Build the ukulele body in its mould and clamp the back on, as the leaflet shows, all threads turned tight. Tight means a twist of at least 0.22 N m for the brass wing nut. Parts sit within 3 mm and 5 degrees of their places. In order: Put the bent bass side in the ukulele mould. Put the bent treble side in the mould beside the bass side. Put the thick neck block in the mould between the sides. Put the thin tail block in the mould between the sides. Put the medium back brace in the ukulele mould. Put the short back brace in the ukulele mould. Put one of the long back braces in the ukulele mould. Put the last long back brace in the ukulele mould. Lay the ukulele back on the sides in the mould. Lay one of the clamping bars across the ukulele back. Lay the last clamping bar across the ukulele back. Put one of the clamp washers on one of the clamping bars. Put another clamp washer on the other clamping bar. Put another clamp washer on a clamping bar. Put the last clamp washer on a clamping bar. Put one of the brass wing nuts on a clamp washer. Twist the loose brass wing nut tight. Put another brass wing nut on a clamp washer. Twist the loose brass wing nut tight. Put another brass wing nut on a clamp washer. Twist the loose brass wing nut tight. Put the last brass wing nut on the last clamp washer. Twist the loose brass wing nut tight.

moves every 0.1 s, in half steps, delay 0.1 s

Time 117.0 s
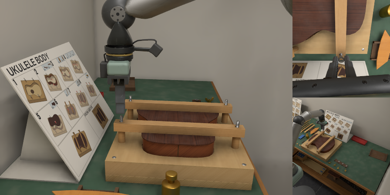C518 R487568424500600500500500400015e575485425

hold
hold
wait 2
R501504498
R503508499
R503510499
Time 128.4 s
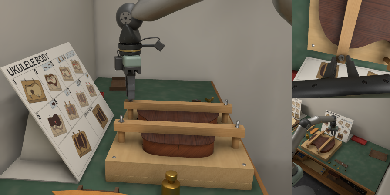C518 R492571465500600500521500402022e576486444

R554458556500508500500
R573502575500510500500
R581524587500512500500
R581530587500512500500
R582532585500512500500
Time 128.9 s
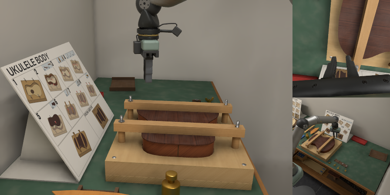C518 R507564481500600500513500401022e587477448

R582532585500512500503
R584530586500512500500
R582532585501512498500
R582532585500512500500
R582530585500512500500
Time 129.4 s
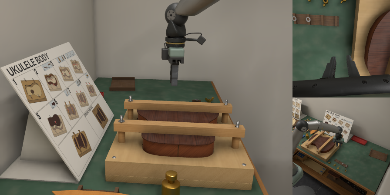C518 R530572504500600500501500400025e596474456

R584530586500512500500
R579534582500512500500
R566550571500512500500
R551564554501508498500
R528562529501504498500
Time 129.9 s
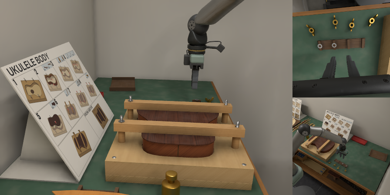C518 R551583527500600500490500401025e601477467

R510548508
R501526498
R498508499
hold
hold
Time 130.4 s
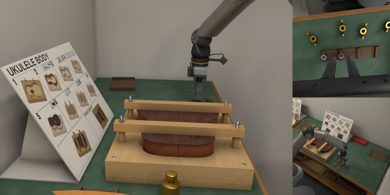C518 R555593530500600500488500401025e599481472

hold
R500512500
R500524500
R500530500
R498526499
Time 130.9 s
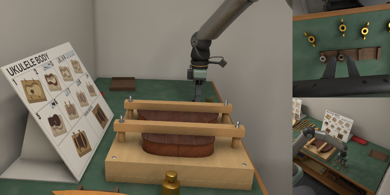C518 R555597530500600500488500401025e598482473

R498516499
R500506500499500502486
hold
hold
hold
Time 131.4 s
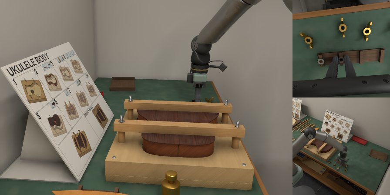C518 R555600530500600500488500401015e597483475

R500498500500500500495
R500498500500500500504
R500500500
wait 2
R500480500
R500456500
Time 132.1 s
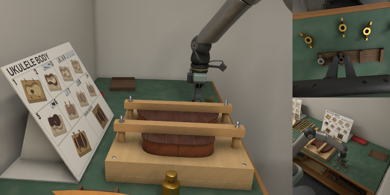C518 R555599530500600500488500401015e597483475

R500426500
R499404496
R501396473501496498500
R503404446501492498500
R503436414500486500500
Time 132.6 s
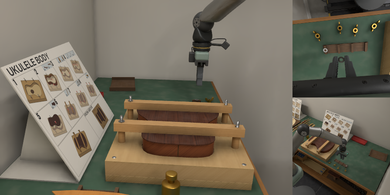C518 R555576526500600501490501400015e604474466

R503468391498484499500
R505486381498482499500
R505490379500482500500
R506492377500482500500
R504492378498482499500
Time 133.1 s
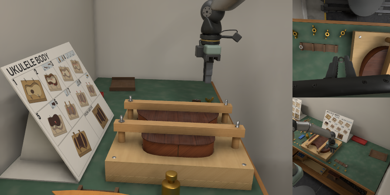C518 R556568496499600501506501400015e615463448

R504492378498482499500
R505492379498482499500
R505492379498482499500
R505492381498482499500
R504492378500482500500
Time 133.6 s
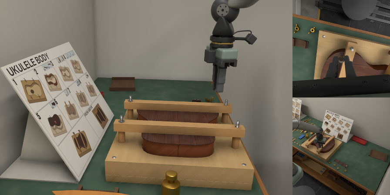C518 R557566462500600500523500403015e626458434

R504492378500482500500
R505492379498482499500
R505494381498482499500
R505498385498484499500
R502504399498486499500
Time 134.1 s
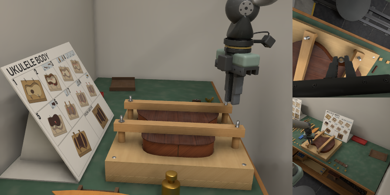C518 R559564429500600501539501408015e634456426

R502522437498490499500
R501534475
R499524496
R500508500
hold
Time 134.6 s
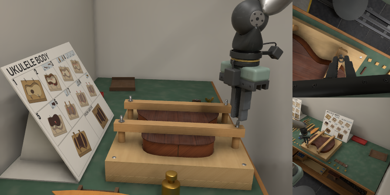C518 R559569417500600500545500411015e631457425

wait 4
R500502500
R500506500
R500510500
R500510500
R500510500
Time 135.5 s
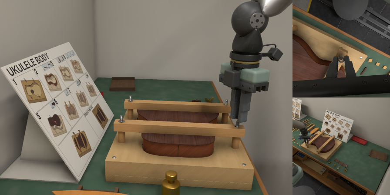C518 R559571417500600500545500410015e630457426

R500510500
R500510500
R500512500
R500512500
R500510500
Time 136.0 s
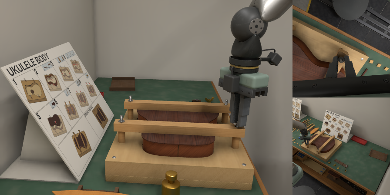C518 R559573417500600500545500410015e628457426

R500506500
hold
R500502500
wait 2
R500502500500500500510
R500502500500500500507
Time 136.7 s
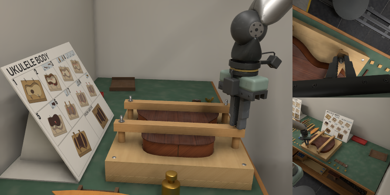C518 R559575417500600500545500410015e627457426

hold
R500502500
hold
hold
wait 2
R500478500
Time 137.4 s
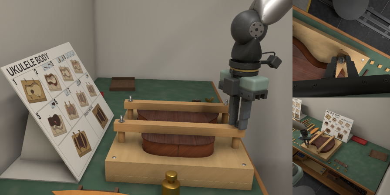C518 R559575417500600500545500410022e627457426

R499454504
R499432521500502500500
R498424546500506500500
R498456582500512500500
R498498612500516500500
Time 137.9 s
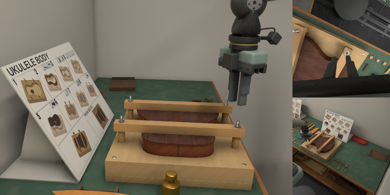C518 R559560424499600500542500409022e637456425

R497522626501516498500
R497524626501516498500
R495526626500516500500
R497526626502518501500
R499526627502518501500
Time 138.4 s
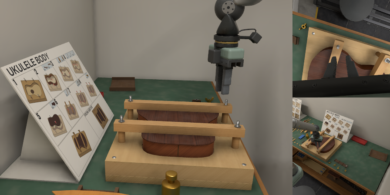C518 R558565459500600499527499404022e630457431

R495526626502516501500
R495526626502516501500
R498526625502516501503
R497526626500518500500
R495526626500518500500
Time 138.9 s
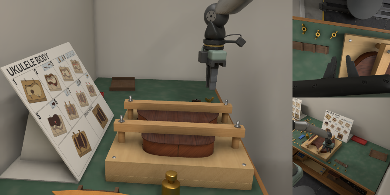C518 R557572493500600499511499401025e616461444

R496524624502516501500
R496524624502516501500
R495526626502516501500
R496528624502516501500
R497544607502514501500
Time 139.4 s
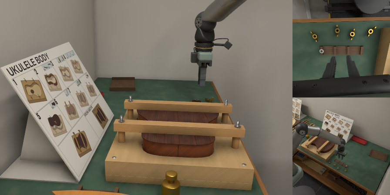C518 R556579528500600500495500400025e604473464

R498560582502512501500
R496560545
R497548514
R498528499
R498510499500500500500
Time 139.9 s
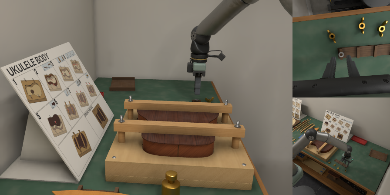C518 R556593543500600500489500401025e597486478

hold
hold
R501500498
hold
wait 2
R500512500
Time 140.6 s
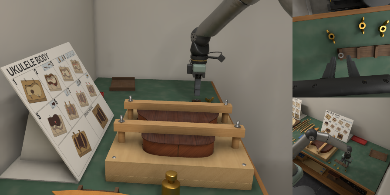C518 R556593543500600500489500401025e597486478

R500524500
R501530503500502500500
R502526501
R500516500
R500506500500500500486
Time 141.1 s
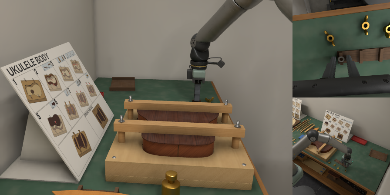C518 R556599543500600500488500401025e596488480

hold
hold
R500500500
R500500500500500500495
R500500500500500500504
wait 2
R500480500
R501454498
R502424484500498500500
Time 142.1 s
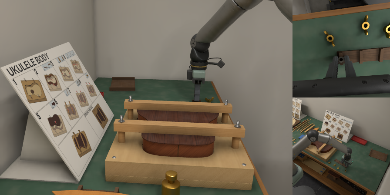C518 R556598543500600500488500401015e596488480

R502410465501496498500
R505424427501492498500
R508450396500488500500
R510466383498486499500
R510470378498486499500
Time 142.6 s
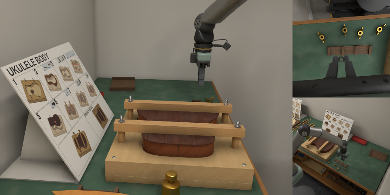C518 R557579528500600501494501400015e604474465

R509474376498486499500
R509474376498486499500
R510474378498486499500
R511472376498486499500
R511472376500486500500
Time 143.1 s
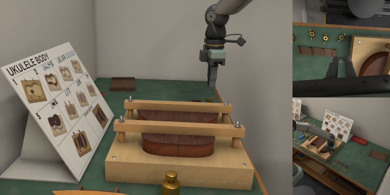C518 R560571494500600500507500400015e617462445

R510474378501486498500
R509478382499488497500
R506486394498488499500
R505510432
R501532473
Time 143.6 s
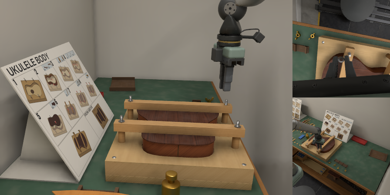C518 R562565462500600501519501402015e632457431

R498528495498498499500
hold
hold
R500500500
hold
hold
